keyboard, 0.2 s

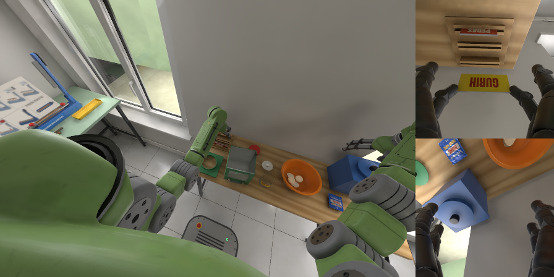R 701 550 288, 16 98 13, -64 0 77, 126, tips 18 -74 147, 18 74 147, -18 74 147, -18 -74 147. L 77 706 554, 13 93 35, -94 0 35, 126, tips 18 74 146, 18 -74 147, -18 -48 147, -18 46 146. Base. Head 22 55. Camera 863, 0 82 58, 100 0 0

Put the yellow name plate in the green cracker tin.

L> a8 r40 s17 x1
